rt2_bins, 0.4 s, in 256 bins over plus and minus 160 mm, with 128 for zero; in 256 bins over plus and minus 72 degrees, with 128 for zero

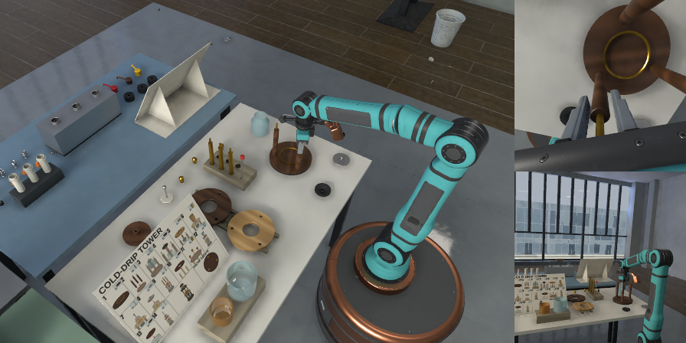R 556 -37 144, 0 0 -100, 52 -85 0, 31. Base. Camera 39 1045 1340, 37 -55 -75, -82 -58 2

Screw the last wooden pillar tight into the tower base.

0 128 128 128 128 128 212 183 128 128 128
